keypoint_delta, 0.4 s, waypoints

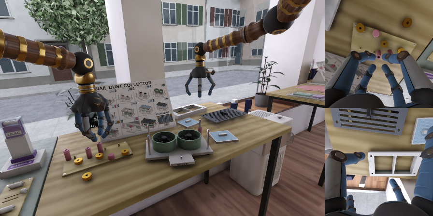R 242 244 1037, 0 100 0, -98 0 22, 111, tips 0 -65 179, 146 0 158, 0 66 179, -146 0 158. L -286 285 569, 0 100 0, 0 0 -100, 32, tips 0 26 178, 26 0 178, 0 -26 179, -26 0 179. Base. Camera 378, -2 31 95, 100 6 0

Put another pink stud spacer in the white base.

R500500500505500498496500500t500500500i501500499m500501500r500500500 L501530501499500504499500495t500498500i498500500m500502500r503500500 B500500500
